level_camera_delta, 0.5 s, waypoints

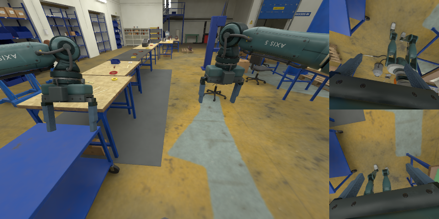R 197 225 417, 0 100 0, 100 0 0, 110. L -266 239 274, 0 90 -43, 100 0 0, 110. Base. Head 0 33. Camera 1445, 0 55 84, 100 0 0

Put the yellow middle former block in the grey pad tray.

R500499499500500500500 L500499499500500500500 B620489438 E500500
